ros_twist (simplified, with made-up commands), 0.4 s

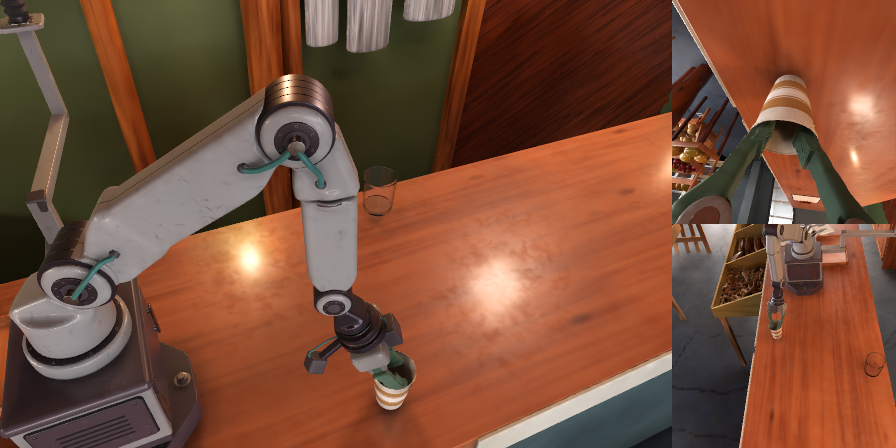R 399 -136 89, 41 -14 -90, 33 94 0, 22. Camera 161 -458 752, 29 68 -68, 92 -38 1

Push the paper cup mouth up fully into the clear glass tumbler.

twist: {linear: {x: 0.039, y: 0.086, z: 0.160}, angular: {x: 0.00, y: 0.00, z: 0.23}}
gripper: {position: 0.024}
